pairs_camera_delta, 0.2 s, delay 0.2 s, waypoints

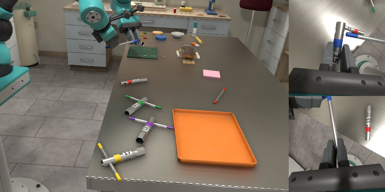R -124 -212 1091, 30 44 85, 53 67 -53, 7. L -42 -246 1196, 34 93 -15, -83 22 -51, 18. Camera 497, 6 -88 -47

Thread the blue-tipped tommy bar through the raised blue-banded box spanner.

R: position x=+0 y=+0 z=+0 rotation rx=-0.5 ry=-0.3 rz=+0.4 grip=-7 | L: position x=-5 y=+1 z=-2 rotation rx=+0.3 ry=-0.1 rz=+0.5 grip=-18
